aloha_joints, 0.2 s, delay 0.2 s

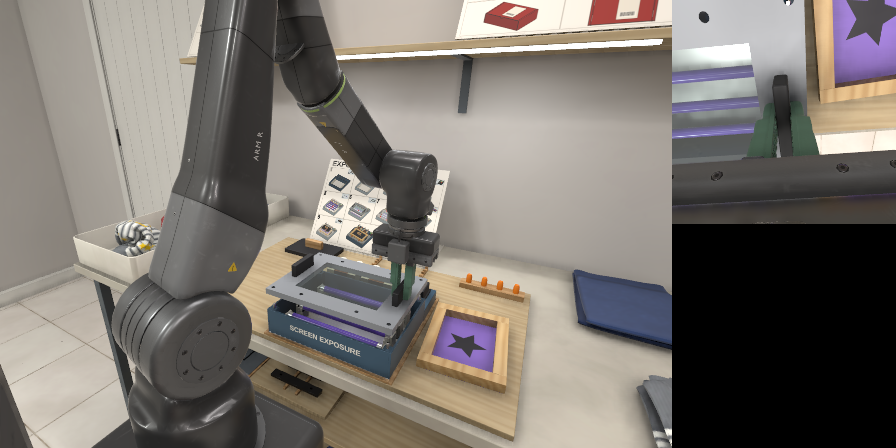R joints 12 26 105 0 48 -12, 420 -144 936, 0 0 -100, -1 -100 0, 12. Torso joints 449. Base. Camera -158 -326 1286, 82 46 -34, 49 -87 0
[0.213, 0.462, 1.840, 0.002, 0.839, -0.207, 0.11, 0.449, 0.000, 0.000, 0.000]

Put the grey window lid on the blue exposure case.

[0.220, 0.515, 1.855, 0.023, 0.774, -0.229, 0.00, 0.450, 0.000, 0.000, 0.000]
